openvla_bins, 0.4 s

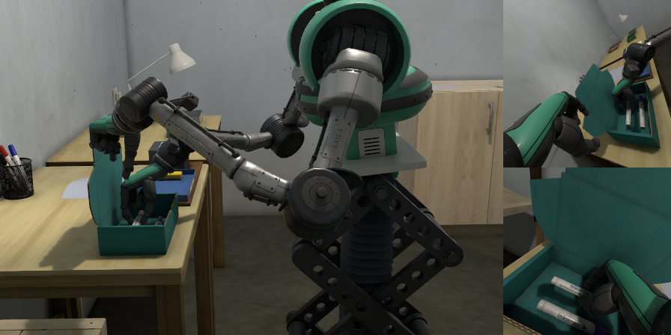R -264 121 1390, -3 100 -3, -100 -3 -2, 4, tips 15 32 124, 16 59 126, 7 44 64, -10 43 57, -22 41 52. L -256 -8 1173, -18 83 52, 54 53 -65, 30, tips 15 -15 125, 16 -78 125, 6 -44 74, -10 -40 66, -22 -39 59. Base. Camera 520, -2 -96 -27

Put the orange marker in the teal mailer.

127 137 131 128 128 128 0 128 123 130 128 133 130 128 128 128 128 128 128 128 128 128 128 128 128 128 128 128 81 128 128 128 128 128 128 128 128 128 128 128 128 128 128 128 128 128 128
